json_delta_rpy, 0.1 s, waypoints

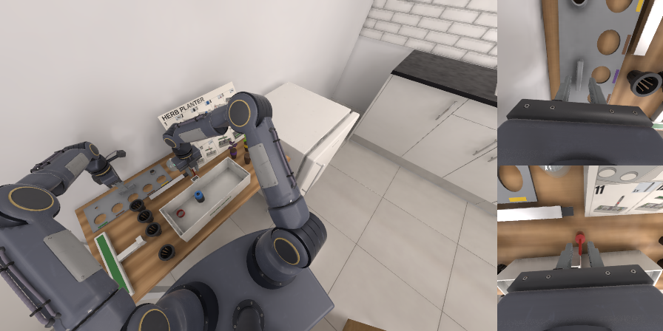R 539 -33 75, 0 0 -100, 29 -96 0, 28. L 640 268 55, 0 0 -100, -97 -26 0, 34. Base. Camera 38 -36 710, 51 -30 -81, -50 -86 0

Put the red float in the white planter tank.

{"right": {"position": {"x": 0.1, "y": -0.1, "z": -0.2}, "rotation": {"roll": 0.0, "pitch": 0.2, "yaw": 0.0}, "grip": 0.00}, "left": {"position": {"x": 0.1, "y": 0.0, "z": -0.1}, "rotation": {"roll": 0.1, "pitch": -0.2, "yaw": 0.6}}, "base": {"forward": 0.3, "left": -0.4, "turn_left": 0.0}}
